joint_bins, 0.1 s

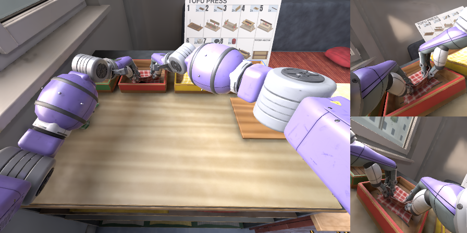R joints 111 7 -88 49 64 -26 35, 740 91 55, 18 34 -92, 89 35 31, 0, tips 13 43 123, 21 52 126, 4 52 127, -13 51 122. L joints 77 25 -26 78 36 -52 20, 724 160 55, 29 -28 -92, -95 5 -31, 0, tips 16 -44 124, 22 -55 127, 3 -48 125, -12 -51 122. Torso joints 298. Base. Head 0 50. Camera 197 0 435, 64 0 -77, 0 -100 0

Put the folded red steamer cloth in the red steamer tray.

128 128 128 128 128 128 128 40 128 126 128 128 131 128 128 128 127 128 128 128 128 128 128 128 128 128 128 38 127 131 128 128 126 127 129 124 128 128 128 128 128 128 128 128 128 128
